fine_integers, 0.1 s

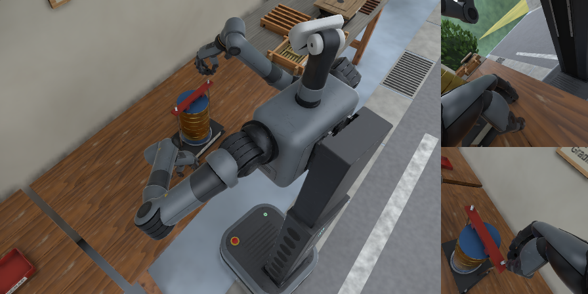R 538 -44 378, 0 -2 -100, 81 59 -1, 20, tips 16 28 123, 25 63 125, 6 65 125, -14 58 121. L 367 215 90, 0 -1 -100, 17 98 -1, 41, tips 17 -18 124, 26 -75 125, 6 -75 125, -15 -76 121. Base. Camera -255 582 1274, 43 -38 -82, -66 -75 0
53813,-4422,37822,14206,27967,-233,1995,1635,2797,12331,2500,6348,12471,560,6535,12495,-1356,5805,12083,36710,21450,9031,-2741,-31270,128,4073,1705,-1796,12352,2608,-7502,12499,560,-7537,12454,-1516,-7584,12134,0,0,0

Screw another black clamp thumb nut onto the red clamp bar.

53804,-4400,37784,14246,27935,-219,519,1934,4302,11931,2400,5446,12172,560,5735,12193,-1319,5803,12084,36707,21445,9033,-2741,-31268,129,4072,1706,-1730,12365,2645,-7538,12454,560,-7543,12450,-1535,-7587,12131,-1,1,-4
